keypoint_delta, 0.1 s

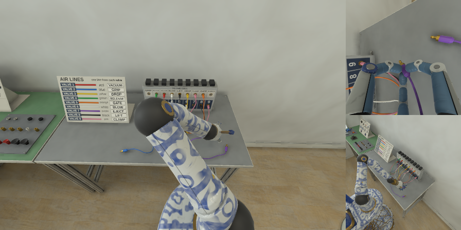R 247 677 475, 39 76 51, -48 65 -59, 10, tips 0 -12 133, 12 6 133, -12 6 133. Base. Head 0 48. Camera 1593, 0 74 67, 100 0 0

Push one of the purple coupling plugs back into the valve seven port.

R514510521516514466520499481t500500500i490498495m509498495 B500500500
